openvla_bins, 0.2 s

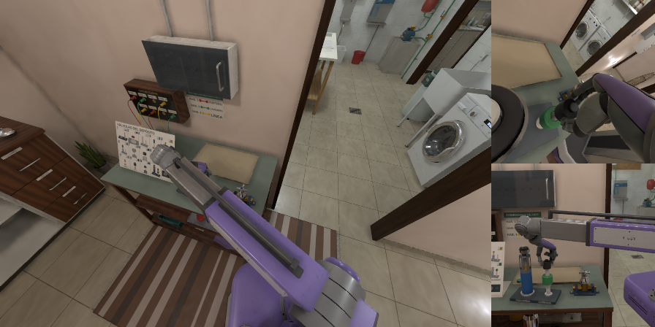R -214 67 816, 0 66 76, 97 -18 16, 33, tips 15 21 122, 24 70 123, 6 69 122, -8 29 65, -17 31 57. Base. Head 4 49. Camera 863, 0 -66 -76

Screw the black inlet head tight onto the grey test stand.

128 128 128 128 128 128 87 126 117 130 129 132 129 128 130 129 128 128 128 128 128 128 128 128 128 128 128
